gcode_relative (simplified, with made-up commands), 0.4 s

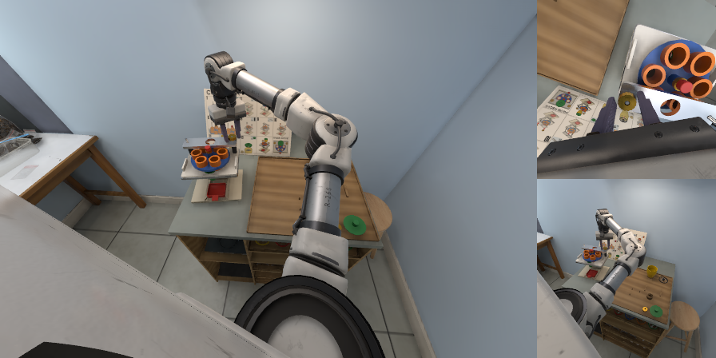R 693 383 1018, 0 0 -100, -83 55 0, 37. Base. Camera 242 33 1400, 61 28 -74, 41 -91 0

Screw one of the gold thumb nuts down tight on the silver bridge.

G91 G1 X0.0 Y0.0 Z0.0 A0.1 B0.0 C0.9 S19.9
